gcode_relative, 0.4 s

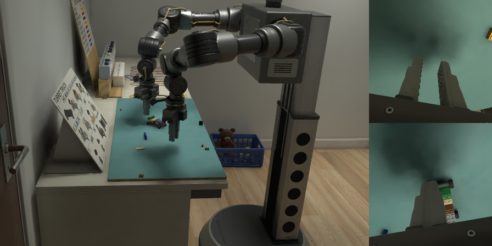R 552 -52 65, 0 0 -100, -70 -72 0, 0. L 458 227 68, -1 0 -100, -53 -85 0, 22. Base. Camera 610 1609 668, -13 -92 -36, -99 12 4

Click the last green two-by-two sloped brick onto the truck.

T1 G91 G1 X-12.4 Y11.9 Z-2.8
